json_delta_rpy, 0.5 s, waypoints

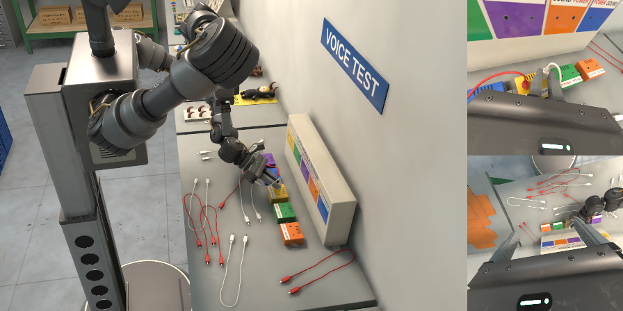R 345 -177 474, 0 0 -100, 0 100 0, 110. L 568 -37 82, 73 -46 -50, -53 -85 0, 12. Base. Camera 180 -1137 1086, 16 78 -60, 98 -20 0

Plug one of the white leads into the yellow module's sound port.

{"right": {"position": {"x": 0.0, "y": 0.1, "z": 0.0}}, "left": {"position": {"x": 0.4, "y": 1.4, "z": -13.1}, "rotation": {"roll": 0.1, "pitch": 0.0, "yaw": -0.1}, "grip": 0.00}}
